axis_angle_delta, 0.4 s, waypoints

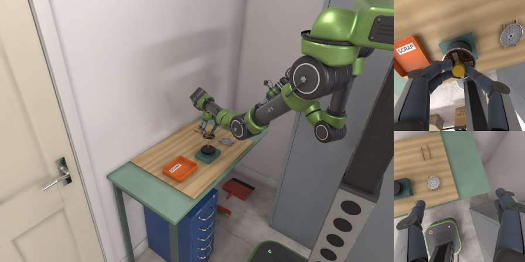R 443 -342 1134, 50 -17 -85, -20 -98 8, 126, tips 0 -75 146, 12 74 147, -12 74 147. L 607 -48 1029, 0 1 -100, -42 -91 -1, 24, tips 0 20 145, 12 -21 147, -12 -20 146. Base. Camera -57 962 1795, 50 -68 -53, -80 -60 2

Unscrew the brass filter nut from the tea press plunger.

right position: 0.0 0.0 0.0; rotation: -0.77 -0.64 0.02 0.1; thumb: 0.0 0.0 0.0; index: 0.0 0.0 0.0; middle: 0.0 0.0 0.0
left position: -0.1 0.0 0.1; rotation: -0.01 0.02 -1.00 41.5; gripper: 2.4; thumb: 0.0 0.0 0.0; index: 0.0 0.1 0.0; middle: 0.0 0.0 0.0
base: 0.0 0.0 0.0
